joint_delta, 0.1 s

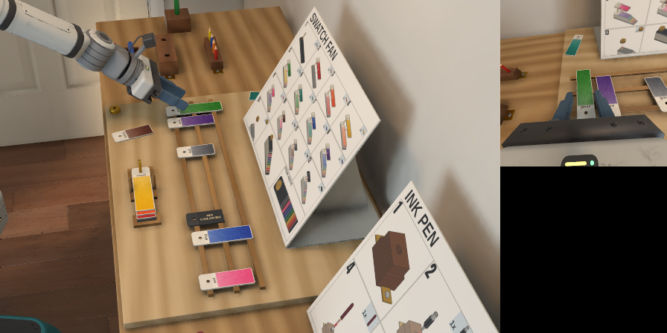R joints -35 11 117 100 -14 93, 579 294 54, 74 22 -63, 28 -96 -1, 41. Torso joints 300. Camera 861 -1154 1003, -7 79 -61, 100 9 0

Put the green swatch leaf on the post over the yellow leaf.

R500501501494500506500
